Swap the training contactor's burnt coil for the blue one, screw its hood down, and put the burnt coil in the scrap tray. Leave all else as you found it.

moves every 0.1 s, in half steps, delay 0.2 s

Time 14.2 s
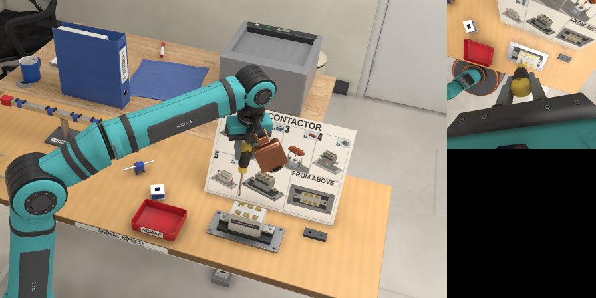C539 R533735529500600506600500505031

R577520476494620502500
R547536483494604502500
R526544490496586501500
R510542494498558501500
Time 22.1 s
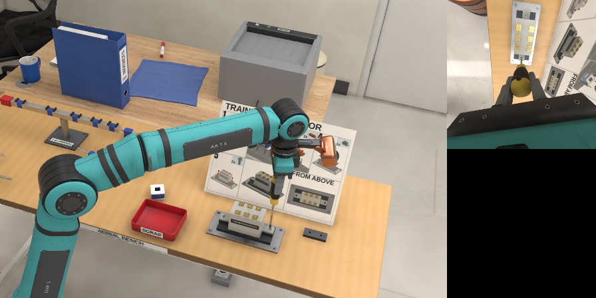C539 R551757524500600500519500598031

R495496498500652500500
R495496498498652501500
R495498498498654501500
R496498500498654501500
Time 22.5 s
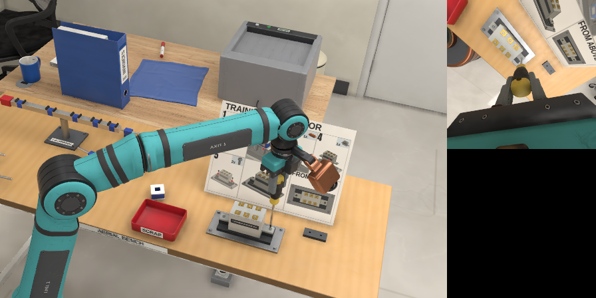C539 R551757523500600501585499552031

R496498500500654500500
R494496500500654500500
R496496500501650502500
R496500501501630502500
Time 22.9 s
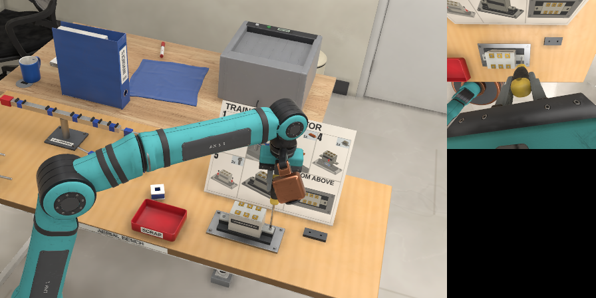C539 R551757523501600500596499472031

R498504501501602502500
R497504499500544500500
R497502499500484500500
R497500497500424500500
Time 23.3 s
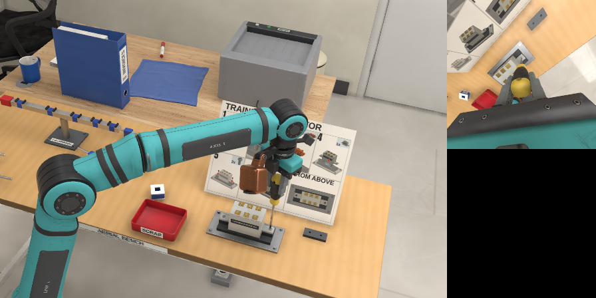C539 R551758524500600500563500422031

R497500499500384500500
R497500499500362500500
R497500499500352500500
R497498499500348500500
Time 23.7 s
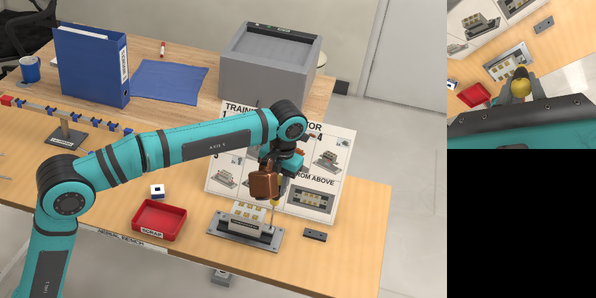C539 R551758523501600500592500461031

R497498499500346500500
R497498499500346500500
R497498499500346500500
R498498501500346500500
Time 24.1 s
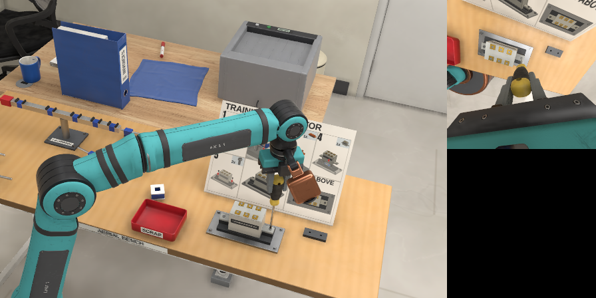C539 R551758523501600500591499542031

R498498501500346500500
R498498501500346500500
R498498501501346502500
R497496499501346502500
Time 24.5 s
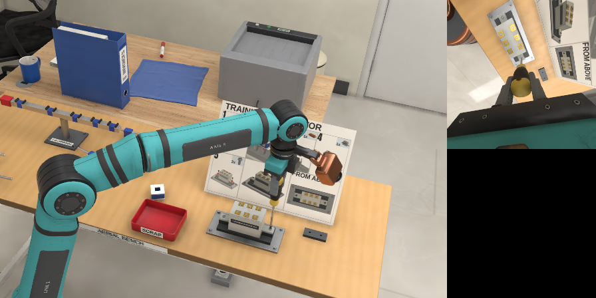C539 R551759524501600500530500595031

R496496500501346502500
R496496500500348500500
R496496500500348500500
R496496500500348500500
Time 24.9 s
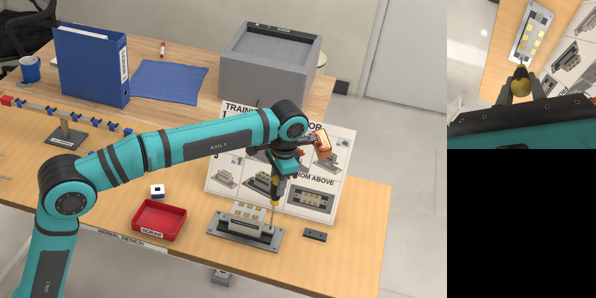C539 R551759524501600500450500586031

R496496500499346503500
R496496500498346501500
R496496500498346501500
R496496500498348501500
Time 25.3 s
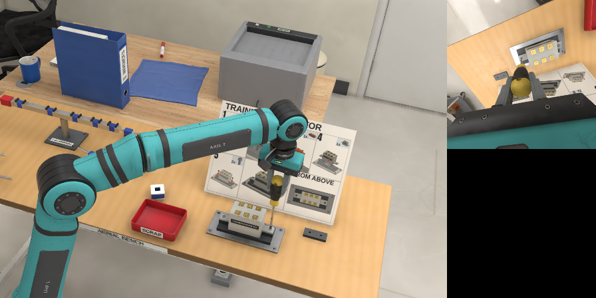C539 R551759524501600500402501521031

R496496500499356503500
R496496500501394502500
R496496500501438502500
hold
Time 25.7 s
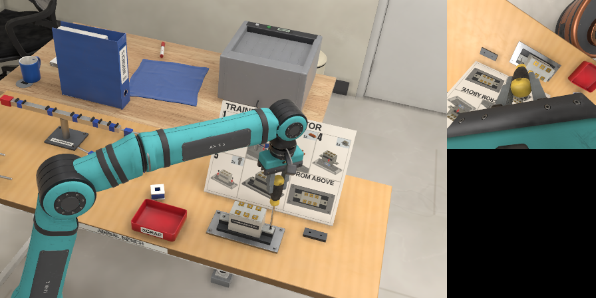C539 R551759524500600500416500447031

hold
hold
hold
R497492499
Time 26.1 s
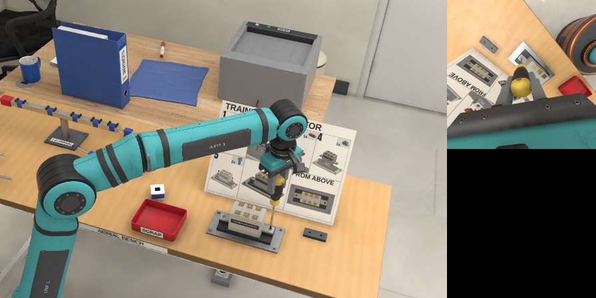C539 R551759524500600500422500437031

R497488499501508502500
R497488499501546502500
R497492499500590500500
R499494498500628500500
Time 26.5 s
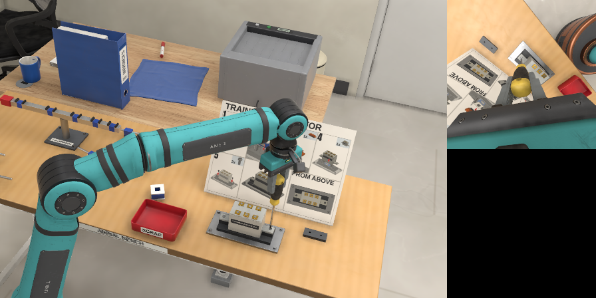C539 R551758524500600500419500442031

R499496498499644498500
R499496498499650498500
R499496498499652498500
R499496498499652498500
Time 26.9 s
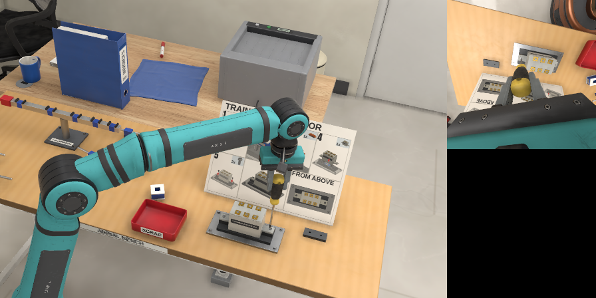C539 R551757524500600500400500510031

R499496496502652499500
R499496496502652499500
R497496497500654500500
R497496497500654500500
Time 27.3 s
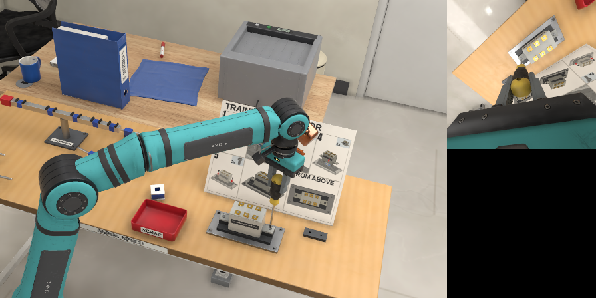C539 R552757524500600501440499580031

R497496497498654501500
R497496497497652499500
R495496498498652501500
R495496498498652501500
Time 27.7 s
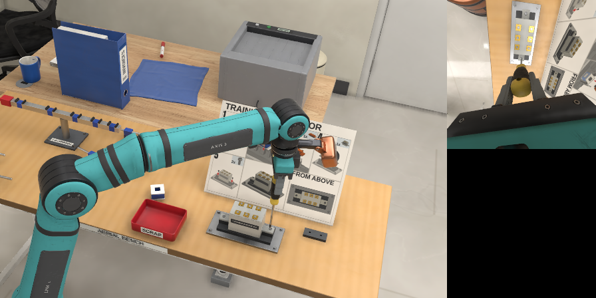C539 R551757523500600501519499598031

R495496498500654500500
R495496498500654500500
R496496500500654500500
R496496500500652500500
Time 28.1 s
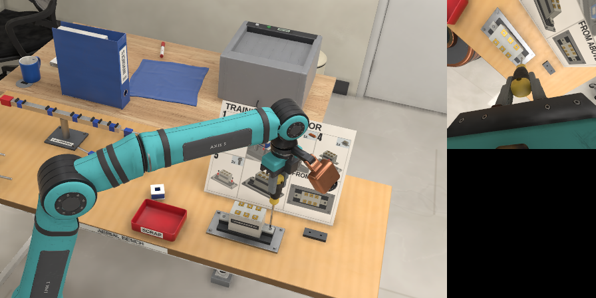C539 R551757523500600501585500552031

R496498500498652501500
R496498500501652502500
R496498500501650502500
R496500501501632502500
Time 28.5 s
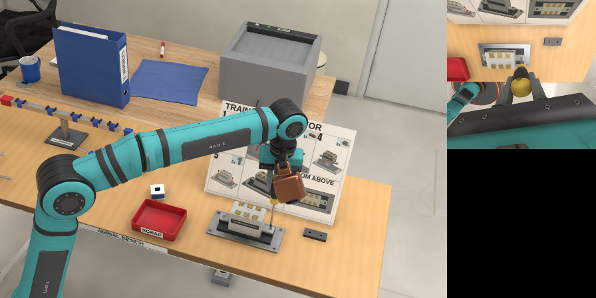C539 R551757523501600500596499472031

R496504501501602502500
R496504501500544500500
R497504499500486500500
R497500497500426500500
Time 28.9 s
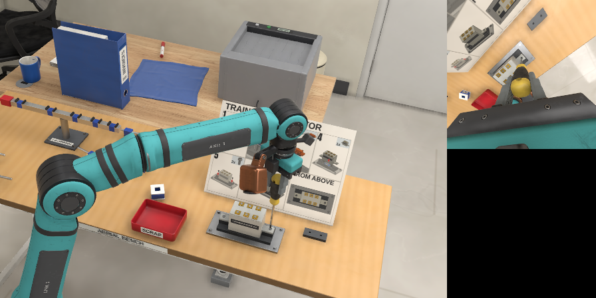C539 R551758524500600500563500423031

R499500496501384502500
R499500498500360500500
R497500499500350500500
R497500499500348500500
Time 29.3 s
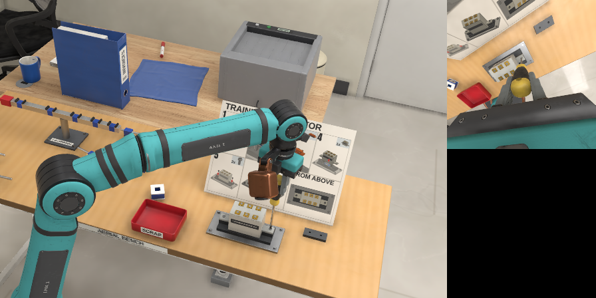C539 R551758523500600500592500461031

R497498499500346500500
R497498499500346500500
R497500499500346500500
R498498501500346500500
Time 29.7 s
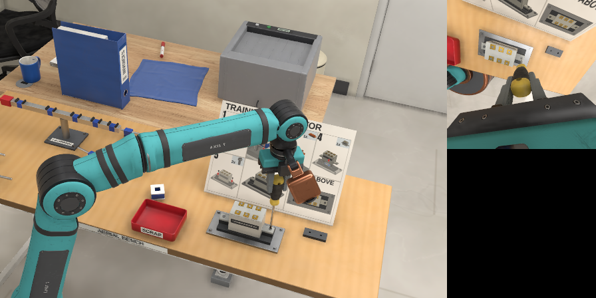C539 R551758523500600500591499541031

R498498501500346500500
R498496501500344500500
R498496501500346500500
R497496499500346500500
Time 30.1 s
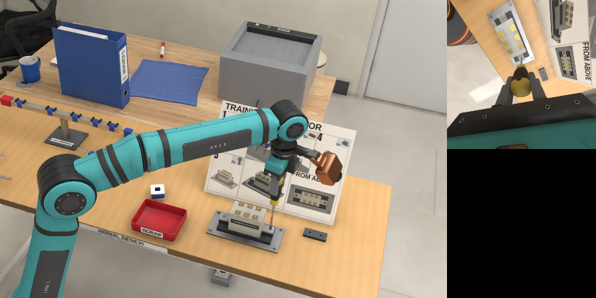C539 R551759524501600500530500595031

R496496500500348500500
R496496500500346500500
R496496500500346500500
R496496501499346503500
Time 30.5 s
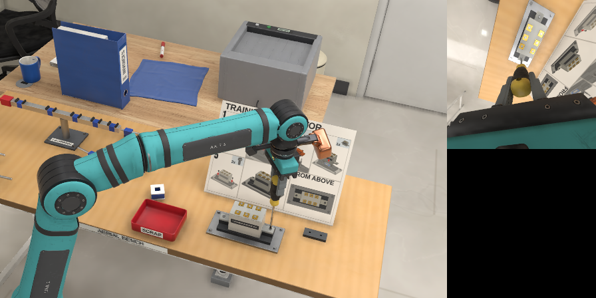C539 R551758524501600500450500586031

R496496500499348503500
R496496500498348501500
R496496500500348500500
R496496500500346500500
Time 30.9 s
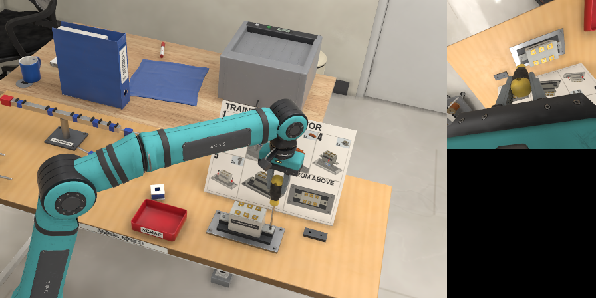C539 R551758524501600500402501521031

R496496500499354503500
R497496499499392503500
hold
hold
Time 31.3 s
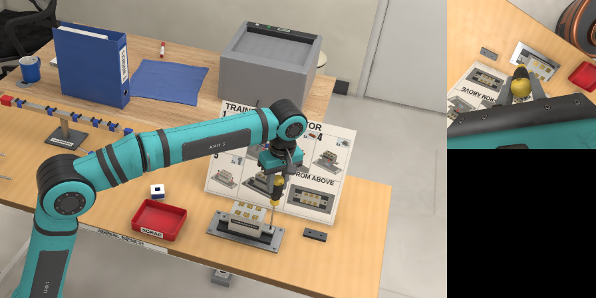C539 R551758524500600500416500446031

hold
hold
hold
R496492500
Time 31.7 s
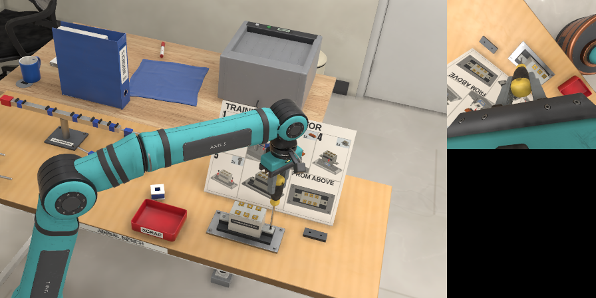C539 R551758524500600500422500437031

R496488500500508500500
R496488500500546500500
R497490499500592500500
R499494498500628500500
R499496498500644500500
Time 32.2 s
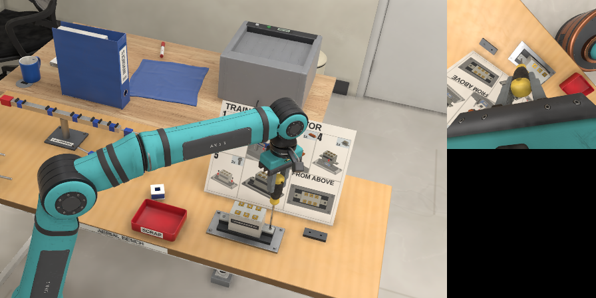C539 R551757524500600500412500453031

R499496498501650497500
R499496498501652497500
R499496498499652498500
R499496496500652500500
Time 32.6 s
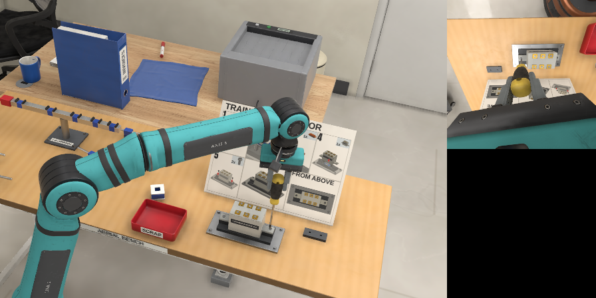C539 R551757524500600500405500530031

R499496496500652500500
R497496497499652498500
R497496497499654498500
R497496497499654498500
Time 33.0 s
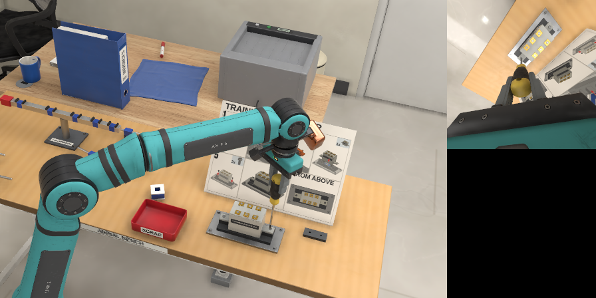C539 R551757524499600500458499591031

R497496497500654500500
R497496497500652500500
R495496498500652500500
R495496498498652501500
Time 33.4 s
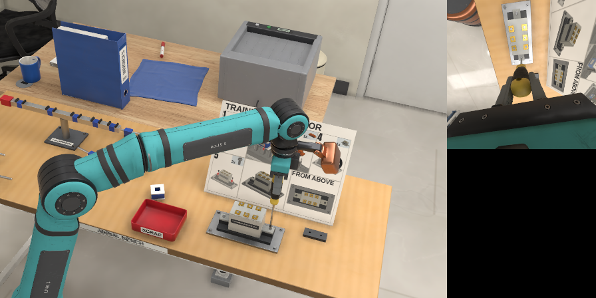C539 R551757523500600501539499592031

R495496498498654501500
R496498500498654501500
R496498500500654500500
R496496500500652500500
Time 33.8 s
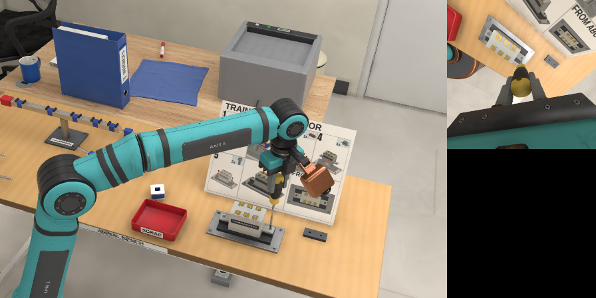C539 R551757523500600500594500533031

R496496500500652500500
R496496500501650502500
R496500501501632502500
R496504500501602502500
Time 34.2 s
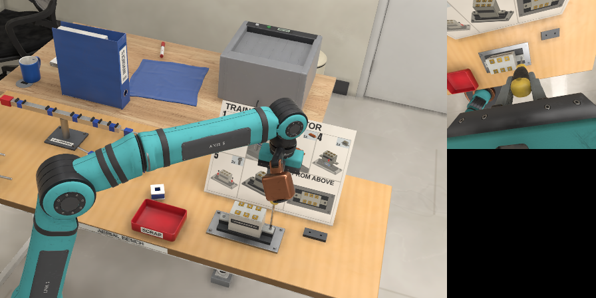C539 R551757523501600500588499453031

R496506500500544500500
R497504499500484500500
R497500499500424500500
R497500499501384502500
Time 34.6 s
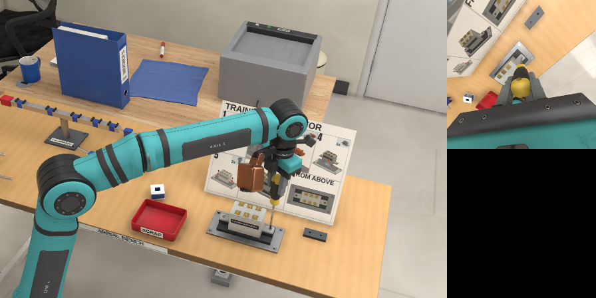C539 R551758524500600500565500424031

R499500498501362502500
R497500497500352500500
R497498499500348500500
R497498499500346500500
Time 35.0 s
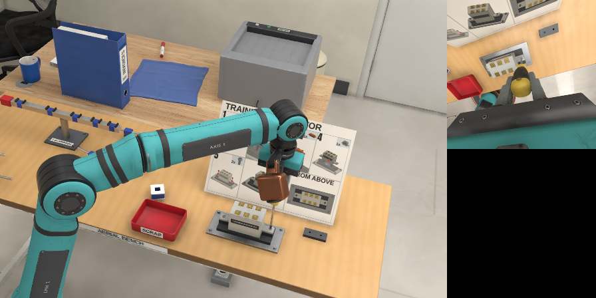C539 R551758523500600500598500481031

R497498499500346500500
R497498499500346500500
R497498499500346500500
R497498499500346500500
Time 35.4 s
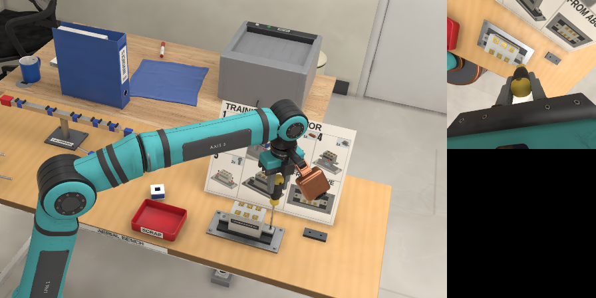C539 R551758523500600500580500560031

R498496501500346500500
R498498501501348502500
R498496501501348502500
R496496501500348500500
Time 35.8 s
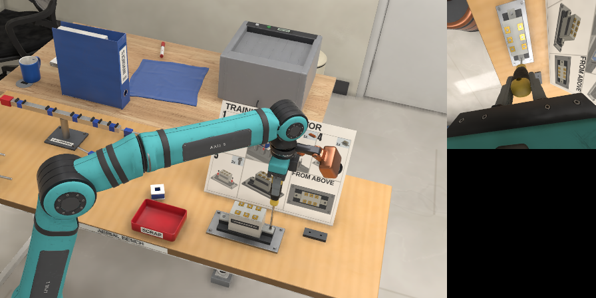C539 R552758524501600500510500600031

R496496500500346500500
R496496500500346500500
R496496500501346502500
R496496500501348502500
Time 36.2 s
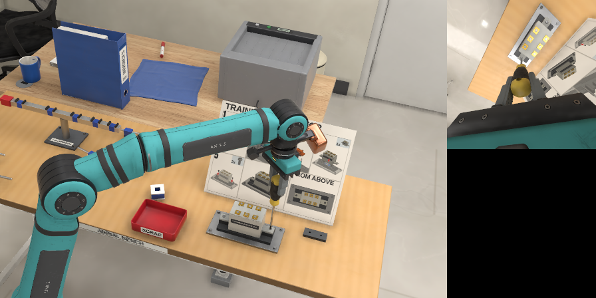C539 R551758524501600500433501574031

R496496500498348501500
R496496500498348501500
R496496500498346501500
R496496500499354503500
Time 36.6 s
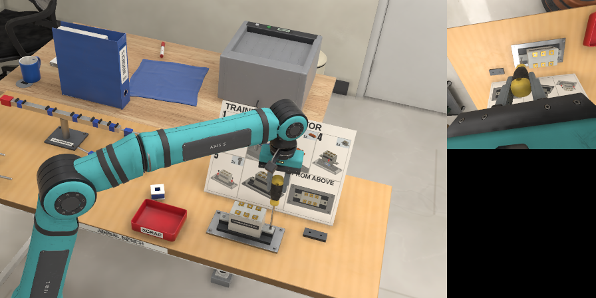C539 R551758524501600500400501501031

R495496498501392502500
R496496500500438500500
hold
hold
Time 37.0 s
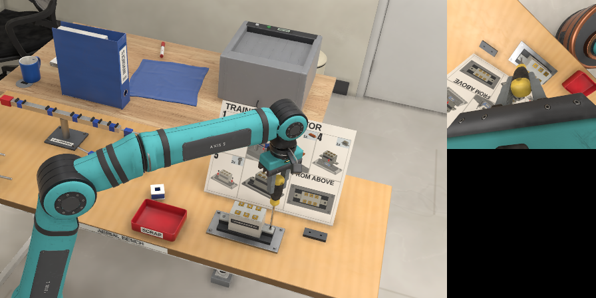C539 R551758524500600500420501440031

R497496499
R497496499501500502500
hold
hold
